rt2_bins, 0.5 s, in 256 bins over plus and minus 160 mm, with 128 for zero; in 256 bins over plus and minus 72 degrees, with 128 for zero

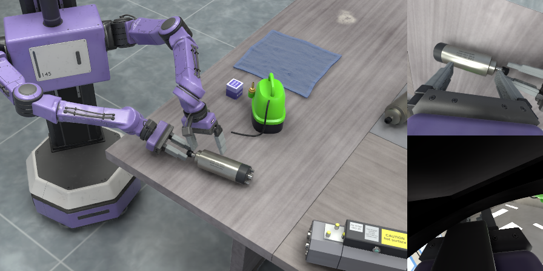R 620 320 784, 63 72 -30, -69 69 23, 28. L 674 375 842, 21 23 -95, -68 -66 -31, 94. Camera 1751 -13 2007, -68 23 -70, 31 95 2

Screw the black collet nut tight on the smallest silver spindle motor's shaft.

0 128 128 128 128 128 128 179 128 128 128 129 128 128 1
